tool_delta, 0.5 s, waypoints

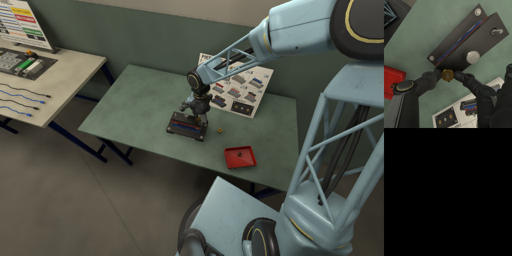R 33 677 462, -1 100 0, -44 0 90, 24, tips 0 -25 175, 30 122 160, 0 22 177, -30 122 159. Camera 822, 0 86 51, 100 0 0

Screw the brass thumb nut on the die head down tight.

R500500501500500611484t500511496i500485510m500484494r500485511
